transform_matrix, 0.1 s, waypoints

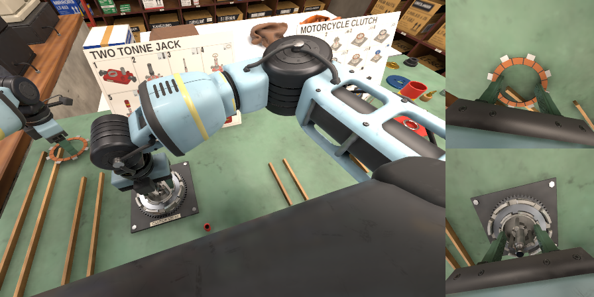R 405 100 53, 0 0 -100, 0 -100 0, 58. L 661 392 18, -10 8 -99, -81 -58 3, 65. Base. Camera 202 -21 481, 53 -16 -83, -30 -95 0
right matrix: 1.000 0.000 -0.001 0.405 0.000 -1.000 0.004 0.100 -0.001 -0.004 -1.000 0.053; gripper: 0.058
left matrix: 0.573 -0.813 -0.101 0.661 -0.810 -0.581 0.082 0.392 -0.126 0.035 -0.991 0.018; gripper: 0.065
base: 0.000 0.000 0.000

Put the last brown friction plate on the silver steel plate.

right matrix: 1.000 -0.008 -0.001 0.407 -0.008 -1.000 0.004 0.100 -0.001 -0.004 -1.000 0.115
left matrix: 0.574 -0.812 -0.100 0.655 -0.809 -0.582 0.082 0.380 -0.126 0.034 -0.992 0.077; gripper: 0.068
